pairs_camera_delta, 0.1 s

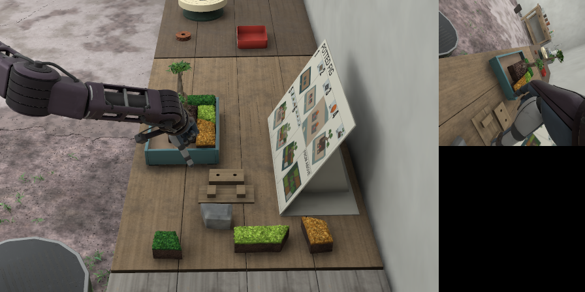R -74 16 1344, 37 78 51, -16 -49 86, 57, tips 12 -8 104, 13 87 104, 6 37 62, -8 34 55, -18 33 50. Base. Camera 957, -2 -80 -59

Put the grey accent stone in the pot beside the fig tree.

position x=+5 y=+0 z=-2 rotation rx=-0.6 ry=+4.6 rz=+2.5 grip=-1 thumb thumb_x=+0 thumb_y=+0 thumb_z=+0 index index_x=-1 index_y=+0 index_z=+0 middle middle_x=+0 middle_y=+0 middle_z=+0 ring ring_x=+0 ring_y=+0 ring_z=+0 little little_x=+0 little_y=+0 little_z=+0
